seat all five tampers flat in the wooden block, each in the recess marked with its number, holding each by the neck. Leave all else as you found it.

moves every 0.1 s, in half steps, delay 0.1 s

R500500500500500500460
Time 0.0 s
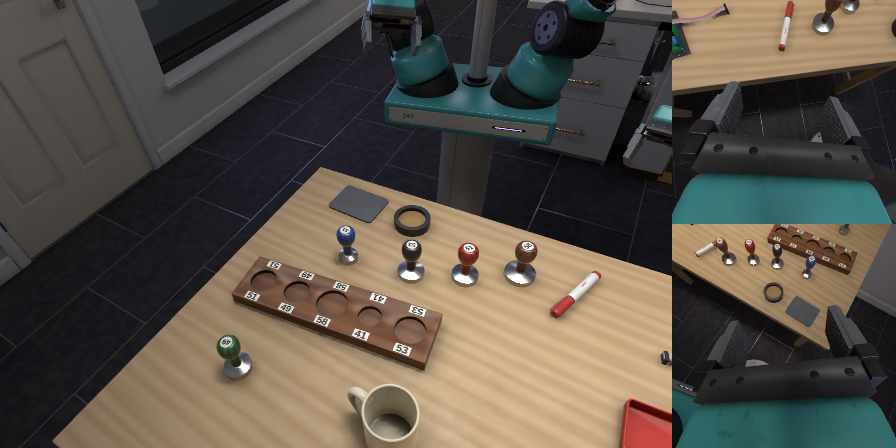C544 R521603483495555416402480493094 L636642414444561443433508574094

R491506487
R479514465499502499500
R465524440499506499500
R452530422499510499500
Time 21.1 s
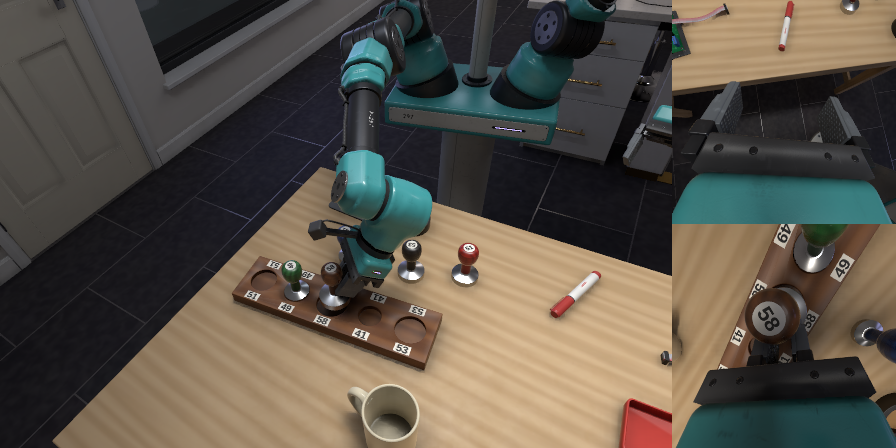C544 R488665374447584488478500598018 L636642414444561443433508574094

R497502500
R500498500
hold
hold
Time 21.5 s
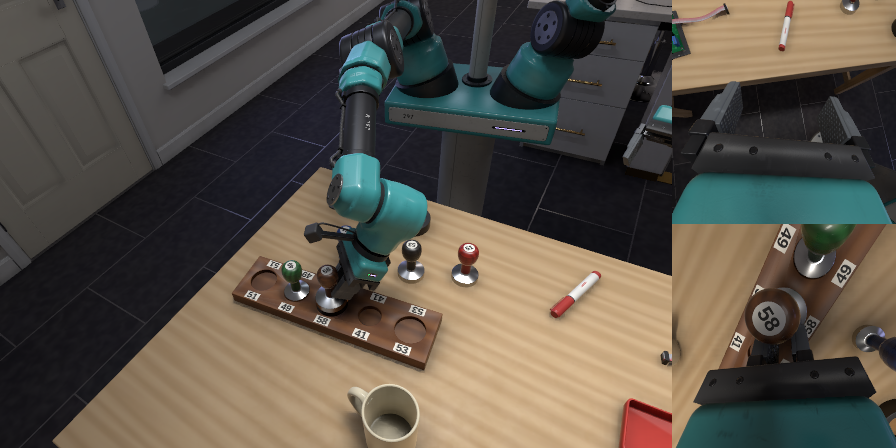C544 R487665374447584488478500598018 L636642414444561443433508574094

R501504499500500503500
R500510497
R500512500
R499512501
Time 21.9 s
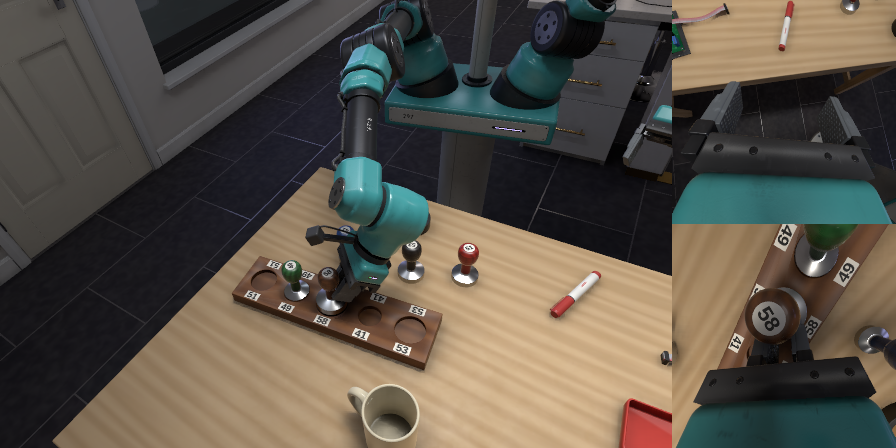C544 R487667374447584488478500598018 L636642414444561443433508574094

R500514500
R500516500
R500508500
hold
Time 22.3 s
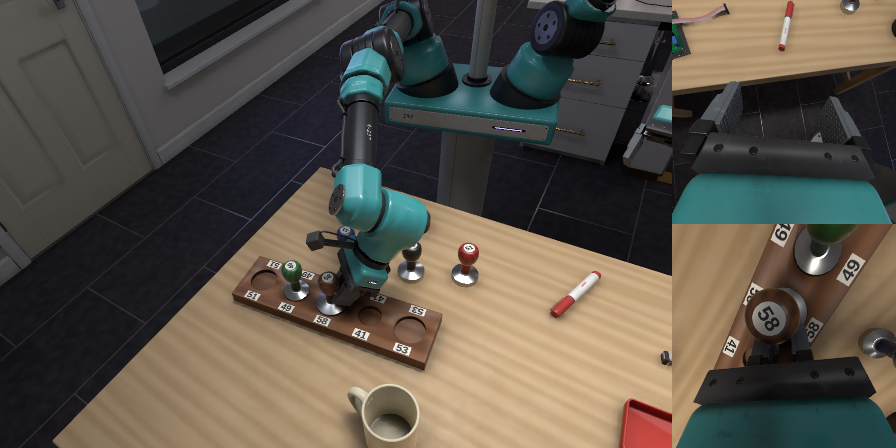C544 R486670374446584488478500598018 L636642414444561443433508574094

hold
R501502499500500500514
hold
R500502500
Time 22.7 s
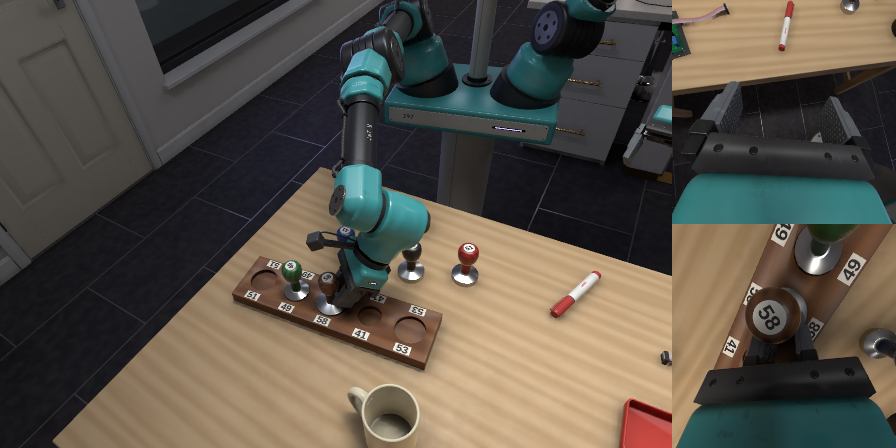C544 R487670374446584488478500598028 L636642414444561443433508574094

hold
hold
hold
R521486505500500500523
R546468510
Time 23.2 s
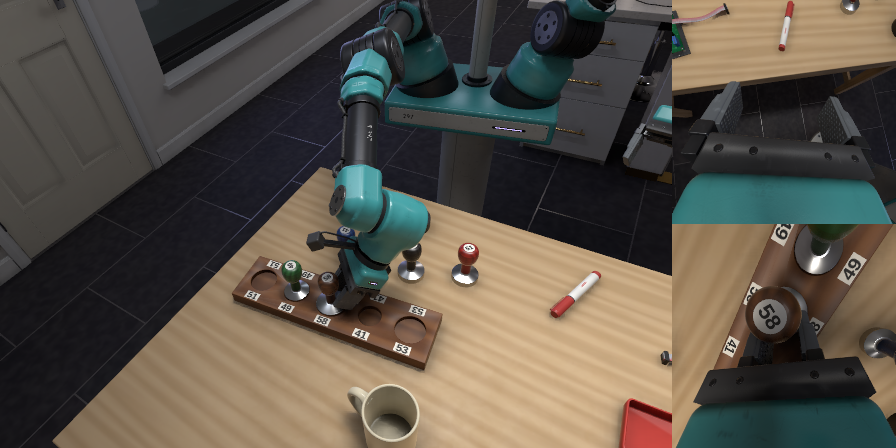C544 R487670374446584488478500598032 L636642414444561443433508574094

R569450514
R580442517
R588438518
R592440519
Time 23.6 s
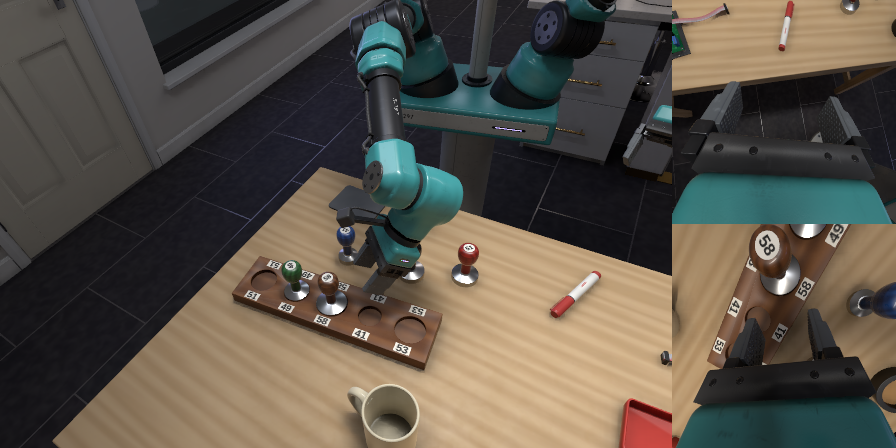C544 R502659378446583488478500598054 L636642414444561443433508574094

R595448522
R599454521
R602470521
R604482523
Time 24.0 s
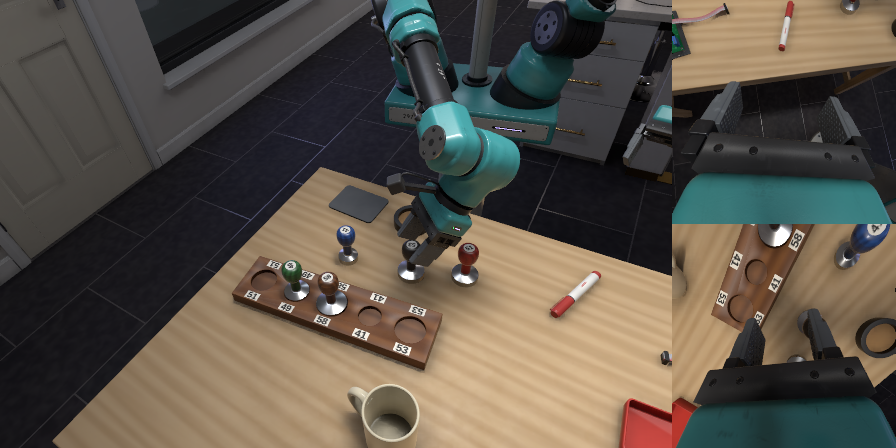C544 R523648382446583488478500598054 L636642414444561443433508574094

R606498523
R606508523
R597520521
R587526519
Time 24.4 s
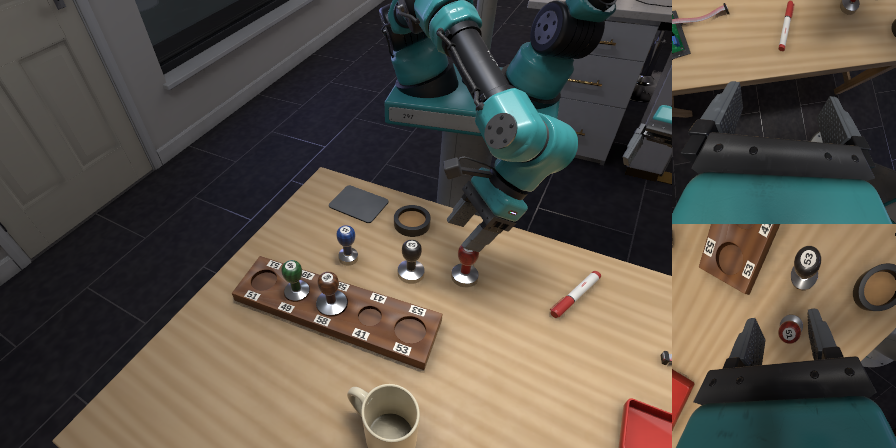C544 R546648388446583488478500598054 L636642414444561443433508574094

R566526513
R546520510
R521512505
hold
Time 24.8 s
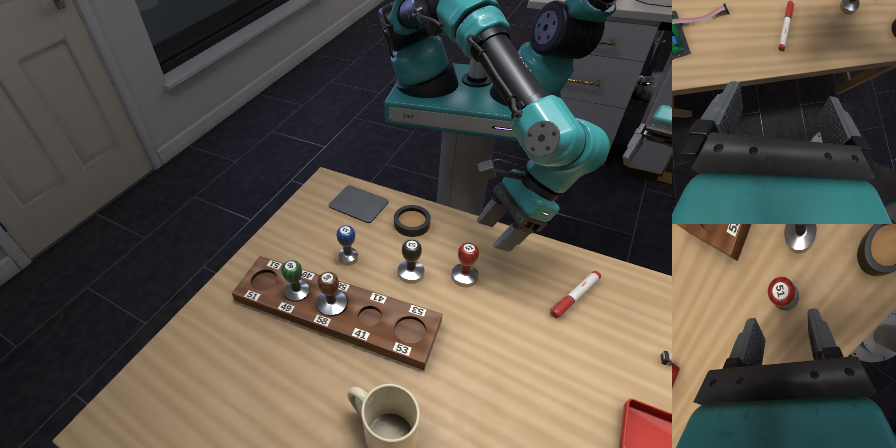C544 R559653391446583488478500598054 L636642414444561443433508574094

hold
R500500500
R500504500
R493520498
R483540496
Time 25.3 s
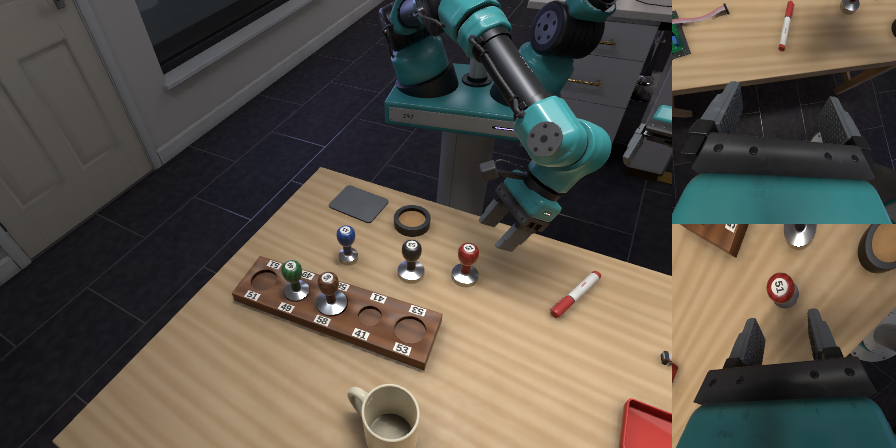C544 R559654391446584488478500598054 L636642414444561443433508574094

R478554496
R476562494
R476562494
R480552496499500499480
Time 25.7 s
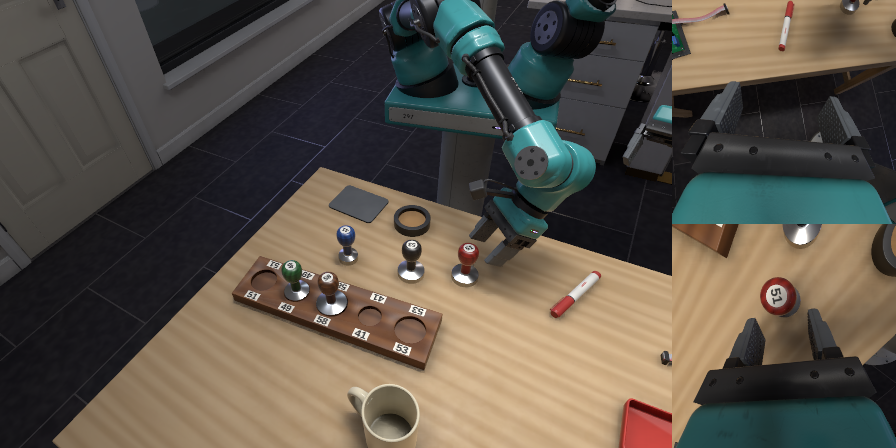C544 R555665390446584488478500598054 L636642414444561443433508574094

R487536498
R489524497
R496512498
hold
